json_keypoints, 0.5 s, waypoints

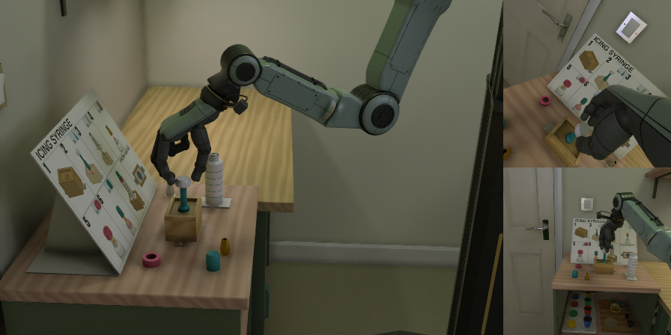R 560 335 135, 1 0 -100, 92 40 1, 33, tips 19 30 148, 31 82 150, 8 81 150, -14 51 67. Camera 100 1519 703, 23 -89 -40, -97 -26 1
{"arm": {"points": [558.8, 334.2, 255.0, 535.6, 324.2, 134.8, 583.8, 345.2, 135.3], "thumb": [19.4, 29.5, 148.4], "index": [30.8, 81.5, 150.1], "middle": [8.5, 80.8, 149.6], "ring": [-13.6, 51.0, 67.4]}}

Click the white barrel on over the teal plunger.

{"arm": {"points": [548.4, 272.4, 285.2, 505.3, 266.9, 165.0, 592.4, 278.0, 165.3], "thumb": [19.3, 12.4, 148.3], "index": [30.8, 99.1, 150.2], "middle": [8.5, 99.8, 149.7], "ring": [-13.5, 48.1, 79.7]}}
